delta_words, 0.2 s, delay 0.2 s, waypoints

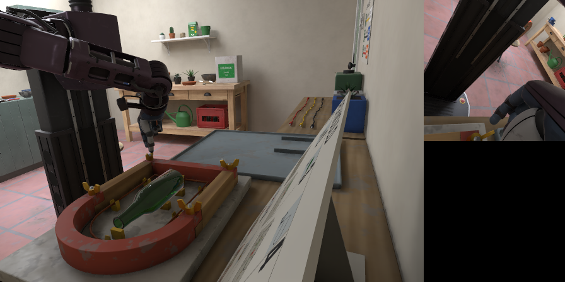R -180 215 694, 0 100 0, -44 0 90, 20, tips 13 17 105, 13 62 106, 5 37 62, -8 34 56, -18 33 50. Base. Camera 321, -2 29 96, 100 6 0

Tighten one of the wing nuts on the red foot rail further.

R left 2 down 20 away 1 tipaway 0 close 20t500510498i501490498m500500499r500500499l500500498 B500500500
